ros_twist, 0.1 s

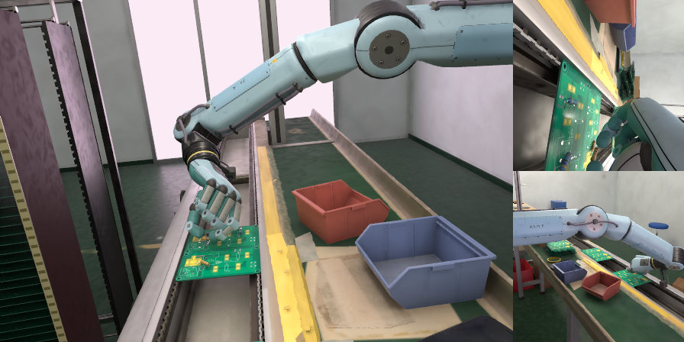R 742 484 19, -15 72 -68, -99 -12 9, 9, tips 17 29 107, 18 62 108, 6 45 65, -10 42 58, -21 41 53. Camera 272 809 302, 68 -67 -30, -72 -69 -10

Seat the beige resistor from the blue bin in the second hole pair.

twist: {linear: {x: -0.023, y: -0.008, z: 0.006}, angular: {x: -0.60, y: 0.16, z: -0.37}}
gripper: {position: 0.005}
thumb: {thumb_x: 0.000, thumb_y: 0.000, thumb_z: 0.000}
index: {index_x: 0.000, index_y: 0.000, index_z: 0.000}
middle: {middle_x: 0.000, middle_y: 0.000, middle_z: 0.000}
ring: {ring_x: 0.000, ring_y: 0.000, ring_z: 0.000}
little: {little_x: 0.000, little_y: 0.000, little_z: 0.000}
